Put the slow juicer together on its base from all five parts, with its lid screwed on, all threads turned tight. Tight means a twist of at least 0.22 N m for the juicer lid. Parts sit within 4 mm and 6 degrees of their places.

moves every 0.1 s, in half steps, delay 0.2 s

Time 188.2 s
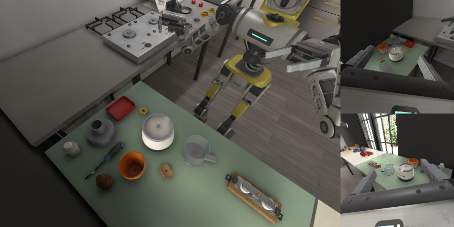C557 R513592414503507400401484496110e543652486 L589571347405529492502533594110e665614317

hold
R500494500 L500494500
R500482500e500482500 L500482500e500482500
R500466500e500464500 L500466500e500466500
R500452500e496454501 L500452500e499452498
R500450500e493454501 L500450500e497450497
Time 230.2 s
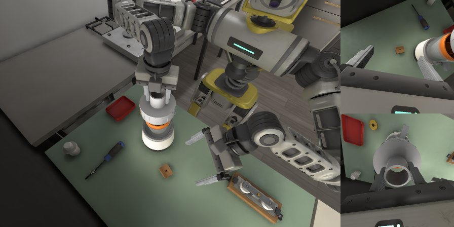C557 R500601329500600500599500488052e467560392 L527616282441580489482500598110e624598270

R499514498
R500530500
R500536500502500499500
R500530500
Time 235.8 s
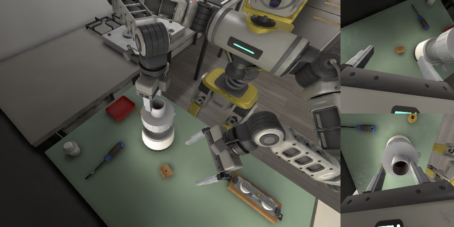C557 R495601328498600501537500593062e469551394 L527615282441580489482500598110e624598270

R399546482502486509500e494520499
R402556482503478513500e494528492
R402558482503466519500e495526491
R401560481502454527500
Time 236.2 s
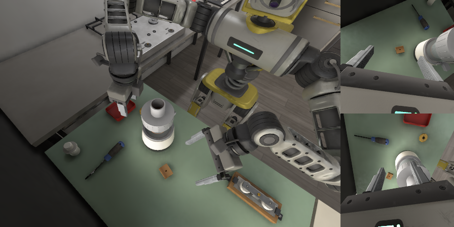C557 R473607324491600503525499597062e468553394 L527616282441580489482500598110e624598270

R400560479500446531500
R401562478497446531500
R401562478493448529500
R403564477492452528500
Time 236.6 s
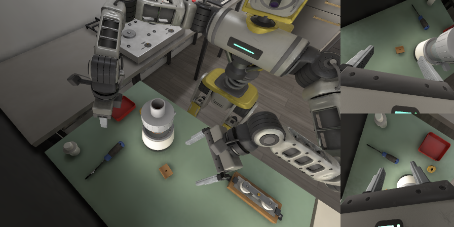C557 R452619320472596498491499600062e467559393 L527616282441580489482500598110e624598270

R404564476491454526500
R406564474489456522500
R407562476488458520500
R413562476487460519500
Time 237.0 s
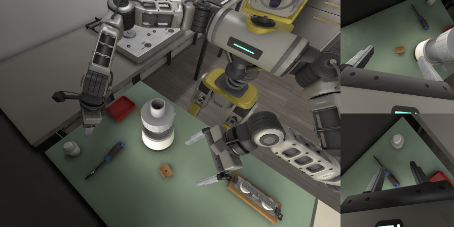C557 R431633315458589481457499590062e465567395 L527616282441580489482500598110e624598270

R422556479487464516500
R441542482489474512500
R460528486491484508500
R481514493494492505500
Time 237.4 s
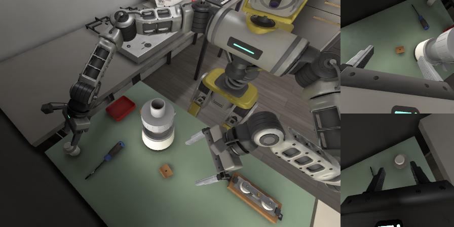C557 R413645311456581462435499576062e465577395 L527616282441580489482500598110e624598270

R495504497497496503500
hold
hold
hold
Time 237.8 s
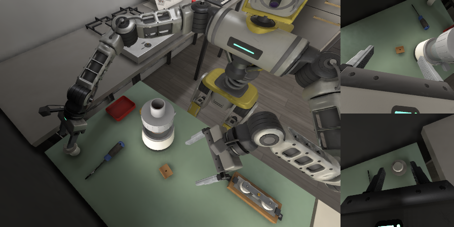C557 R409648310456579457430500572062e466581394 L527616282441580489482500598110e624598270

hold
R495514494
R488530489
R488540486
R490540491
R494534492
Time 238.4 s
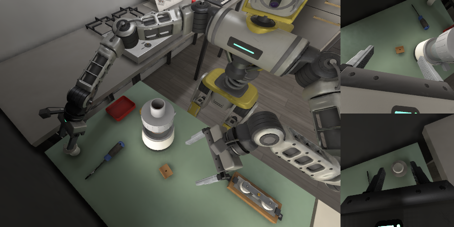C557 R408651309456579457430500572062e467583391 L527616282441580489482500598110e624598270

R497526497
R499514498
hold
R500500500
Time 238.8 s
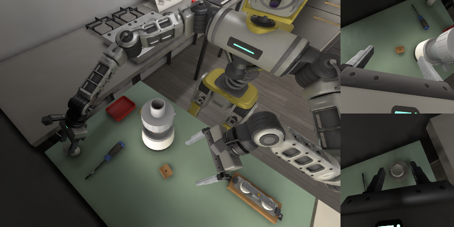C557 R407658307456579457430500572062e470589386 L527616282441580489482500598110e624598270

R500500500500500500460
R498500501500500500460
R500500500500500500460
R500500500500500500490
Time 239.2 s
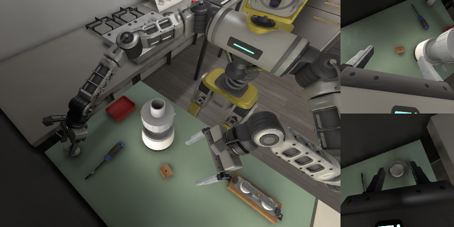C557 R407659307456579457430500572051e470590386 L527616282441580489482500598110e624598270

R500498500500500500490
R500480500500500500490
R501458502
R507430502e482446525
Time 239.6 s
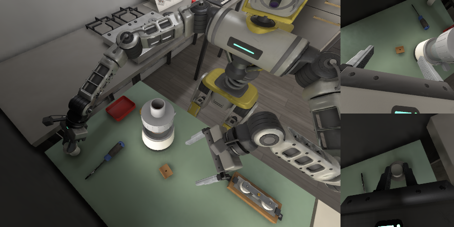C557 R407659307456579457430500572030e470590386 L527616282441580489482500598110e624598270

R515408503
R535400507502492499500
R554404512502484499500
R568410513499480498500
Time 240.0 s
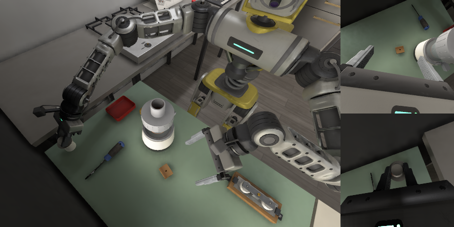C557 R409642307456578457430500571030e466579391 L527616282441580489482500598110e624598270

R577416514499478498500
R581420516500476500500
R582422517502478499500
R582420517502478499500
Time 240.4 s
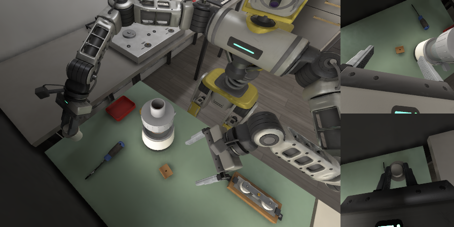C557 R424623311463578450420500560030e463568405 L527616282441580489482500598110e624598270

R582420515500478500500
R585422515500476500500e505470535
R587424516500476500500e507470530
R591430518500476497500e507474528
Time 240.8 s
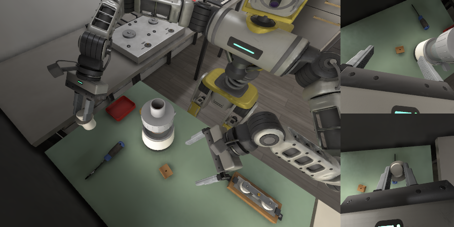C557 R442606314471579445412500547030e464562415 L527616282441580489482500598110e624598270

R596436519500474497500
R599442519500472500500
R603452521500472500500
R607464523502474499500
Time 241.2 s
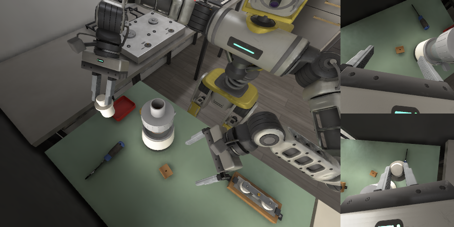C557 R461591318482579441405500530030e465556422 L527616282441580489482500598110e624598270

R611478524502476499500
R610494523500478500500
R600508521499480498500e504488499
R575514515499484498500
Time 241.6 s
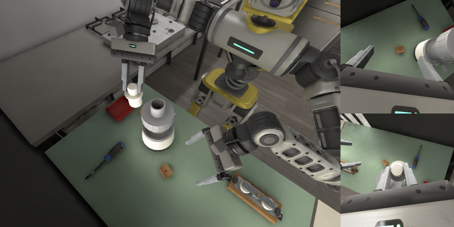C557 R485585324492579439401500512030e466554425 L527616282441580489482500598110e624598270

R549514512502490499500
R525508505502494499500
hold
hold
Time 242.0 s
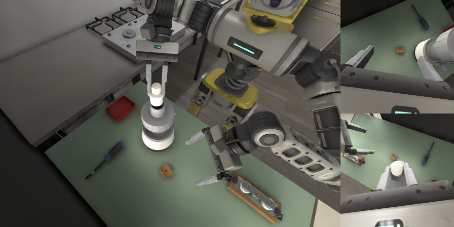C557 R499587327499579439400500502030e467552424 L527616282441580489482500598110e624598270

hold
R498510501
R498522504
R500526503
R500526500
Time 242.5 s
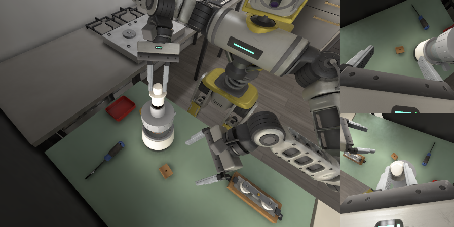C557 R499588327499579439400500501030e467552424 L527616282441580489482500598110e624598270

R500530500
R500532500
R500532500
R500530500
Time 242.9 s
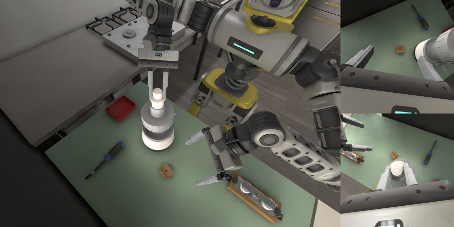C557 R499594327499579439400500501030e466555424 L527616282441580489482500598110e624598270

R500530500
R500526500
R500516500
hold
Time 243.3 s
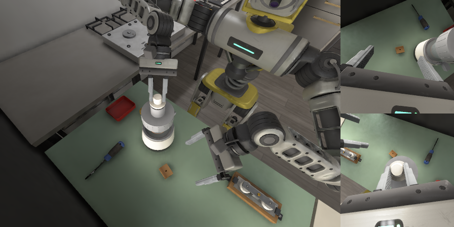C557 R499601327499579439400500501030e465558424 L527616282441580489482500598110e624598270

hold
R500504503502500499524
hold
hold
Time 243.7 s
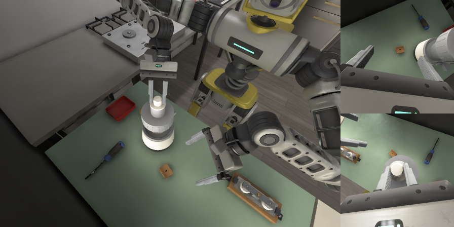C557 R499603327499579438400500501030e465558424 L527616282441580489482500598110e624598270

hold
R500492500
R498480504
R497462515498500501536e508482519
R496442527
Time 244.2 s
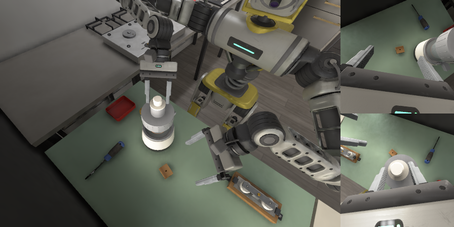C557 R499603327500579439400500501054e465558424 L527616282441580489482500598110e624598270

R490438545500500500500
R480446563
R474456571
R475462570
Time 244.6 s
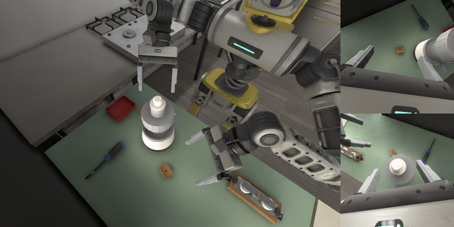C557 R498592333499579438400500501090e467556432 L527616282441580489482500598110e624598270

R479470556
R485480538
R491488523
hold
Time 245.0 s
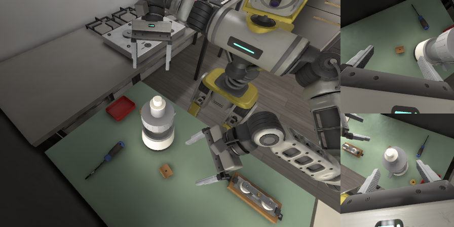C557 R493583347499579438400500501090e472562447 L527616282441580489482500598110e624598270

hold
hold
hold
hold
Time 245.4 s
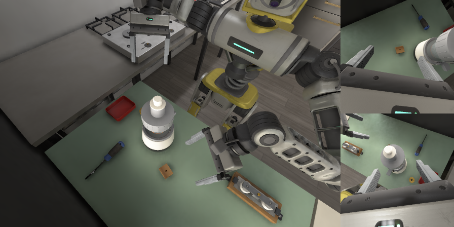C557 R492582350499579438400500501090e473563449 L527616282441580489482500598110e624598270

hold
hold
hold
hold
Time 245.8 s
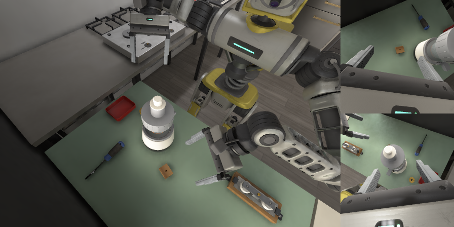C557 R492582350499579439400500501090e473563449 L527616282441580489482500598110e624598270

hold
hold
hold
hold
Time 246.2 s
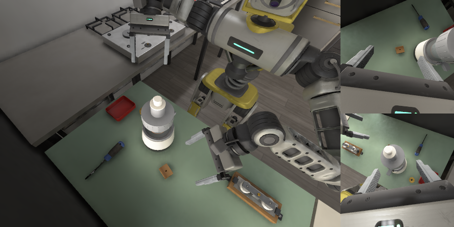C557 R492582350499579439400500501090e473563449 L527616282441580489482500598110e624598270

done
